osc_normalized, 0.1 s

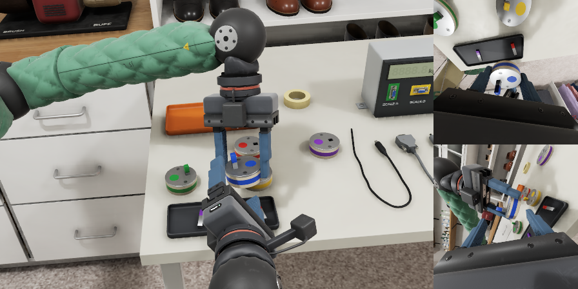R 524 547 116, -9 99 -7, 55 -1 -84, 84. L 535 601 104, 3 -39 -92, 96 -24 14, 59. Camera 552 13 585, -8 80 -59, 100 6 -5

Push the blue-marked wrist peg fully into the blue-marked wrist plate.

[-0.002, 0.014, -0.004, -0.011, 0.110, -0.023, -0.53, 0.000, 0.000, 0.000, 0.000, 0.000, 0.000, 0.10]
